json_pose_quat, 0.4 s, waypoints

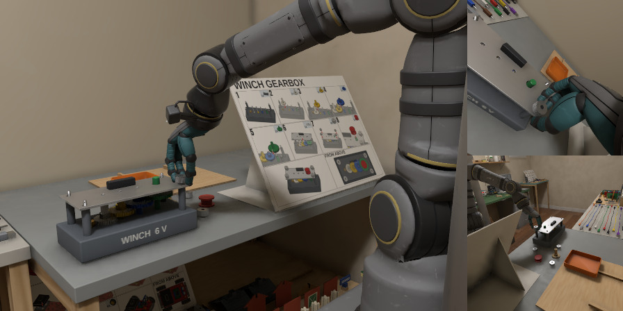R 444 90 98, -2 0 -100, 99 -13 -2, 24, tips 12 22 104, 21 59 105, 3 58 105. Base. Camera -160 508 290, 73 -65 -20, -67 -75 -1
{"arm": {"position": [0.444, 0.090, 0.098], "rotation": [0.006, -0.751, -0.661, 0.008], "gripper": 0.024, "thumb": [0.012, 0.022, 0.104], "index": [0.021, 0.059, 0.105], "middle": [0.003, 0.058, 0.105]}, "base": [0.000, 0.000, 0.000]}

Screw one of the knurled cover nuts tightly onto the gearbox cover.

{"arm": {"position": [0.447, 0.092, 0.099], "rotation": [0.001, -0.395, -0.919, 0.002], "gripper": 0.026, "thumb": [0.012, 0.021, 0.104], "middle": [0.004, 0.058, 0.105]}}
